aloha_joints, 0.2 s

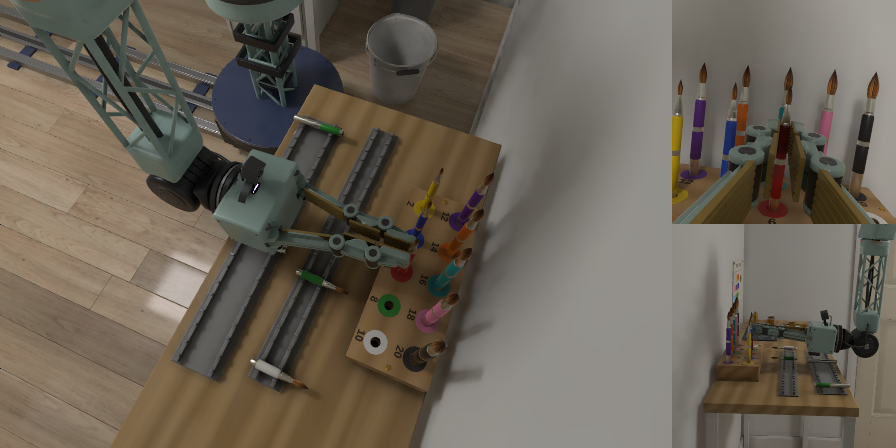R joints -22 71 106 113 94 3, 687 599 928, 2 100 9, 100 -2 0, 10. Torso joints 164. Camera 882 596 1427, -36 -15 -92, -37 93 -1
[-0.384, 1.237, 1.844, 1.979, 1.641, 0.054, 0.06, 0.164]

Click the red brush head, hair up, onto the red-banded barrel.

[-0.383, 1.233, 1.847, 1.978, 1.631, 0.057, 0.00, 0.164]
